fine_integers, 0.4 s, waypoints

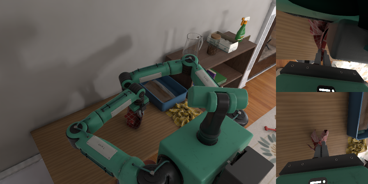R 620 -77 169, 1 -21 -98, 1 -98 21, 3. L 510 -68 169, 0 -21 -98, 0 -98 21, 8. Base. Camera -177 554 1158, 57 -49 -66, -62 -78 4
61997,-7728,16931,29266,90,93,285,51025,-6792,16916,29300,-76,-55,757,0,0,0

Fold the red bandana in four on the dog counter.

63902,-8813,15814,29264,95,65,0,52860,-7903,15769,29319,-83,-92,433,-1,2,-2
